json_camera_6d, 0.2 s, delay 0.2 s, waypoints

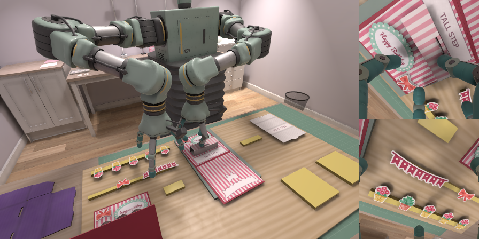R -68 106 552, 0 87 50, -91 21 -37, 142, tips 0 -81 147, 70 40 147, -70 40 146. L 59 67 648, 6 85 52, 45 44 -78, 55, tips 0 36 146, 31 -18 146, -31 -18 146. Base. Camera 459, -6 -85 -53
{"right": {"position": [-0.068, 0.106, 0.552], "rotation": [0.419, 0.455, -0.786, -0.908, 0.206, -0.365], "gripper": 0.142, "thumb": [0.000, -0.081, 0.147], "index": [0.070, 0.040, 0.147], "middle": [-0.070, 0.040, 0.146]}, "left": {"position": [0.059, 0.067, 0.648], "rotation": [0.892, -0.282, 0.354, 0.448, 0.440, -0.778], "gripper": 0.055, "thumb": [0.000, 0.036, 0.146], "index": [0.031, -0.018, 0.146], "middle": [-0.031, -0.018, 0.146]}, "base": [0.000, 0.000, 0.000]}

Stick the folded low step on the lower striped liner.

{"right": {"position": [-0.068, 0.107, 0.552], "rotation": [0.417, 0.460, -0.784, -0.909, 0.210, -0.360], "gripper": 0.142, "thumb": [0.000, -0.081, 0.147], "index": [0.070, 0.040, 0.146], "middle": [-0.070, 0.040, 0.146]}, "left": {"position": [0.058, 0.056, 0.641], "rotation": [0.892, -0.283, 0.353, 0.448, 0.448, -0.773], "gripper": 0.056, "thumb": [0.000, 0.036, 0.146], "index": [0.031, -0.018, 0.146], "middle": [-0.030, -0.018, 0.146]}, "base": [0.000, 0.000, 0.000]}
